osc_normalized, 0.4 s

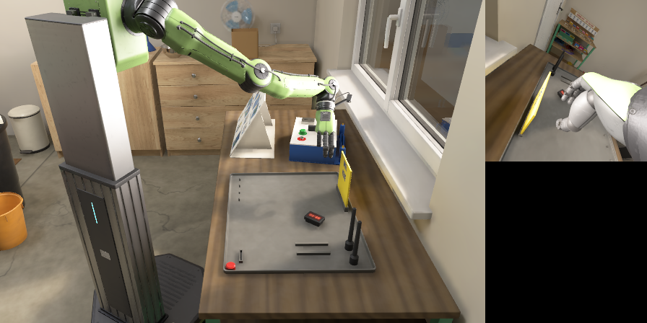R 352 -621 179, -5 -7 -100, -95 -32 7, 41, tips 15 19 124, 24 74 125, 6 75 125, -10 41 66. Base. Camera -827 -988 825, 74 45 -49, 51 -86 -2

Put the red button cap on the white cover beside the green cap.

[0.000, 0.000, 0.000, 0.000, 0.000, 0.000, 0.15, 0.000, 0.000, 0.000, 0.000, 0.000, 0.000, 0.000, 0.000, 0.000, 0.000, 0.000, 0.000, 0.000, 0.000, -0.399]
